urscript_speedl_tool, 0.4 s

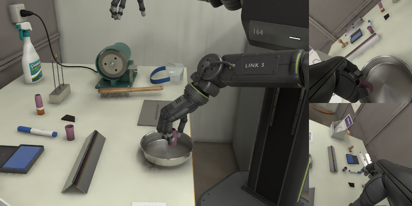R -73 130 922, 0 100 0, -76 0 -65, 81, tips 13 -10 103, 18 89 104, 3 90 105, -11 90 102, -24 88 86. L 49 393 637, -1 100 0, 99 1 15, 15, tips 13 -24 104, 18 -51 106, 3 -52 105, -10 -44 102, -23 -46 92. Camera 479, 0 43 90, 100 -1 0

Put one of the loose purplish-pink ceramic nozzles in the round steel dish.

speedl(in_tool([0.000, 0.000, 0.000, 0.00, 0.00, 0.00]), a=5) # right
rq_move(0) # right
set_thumb([0.000, 0.000, 0.000]) # right
set_index([0.000, 0.000, 0.000]) # right
set_middle([0.000, 0.000, 0.000]) # right
set_ring([0.000, 0.000, 0.000]) # right
set_little([0.000, 0.000, 0.000]) # right
speedl(in_tool([0.008, 0.008, 0.072, -0.01, -0.01, 0.01]), a=5) # left
rq_move(253) # left
set_thumb([0.000, 0.000, 0.000]) # left
set_index([0.000, 0.000, 0.000]) # left
set_middle([0.000, 0.000, 0.000]) # left
set_ring([0.000, 0.000, 0.000]) # left
set_little([0.000, 0.000, 0.000]) # left
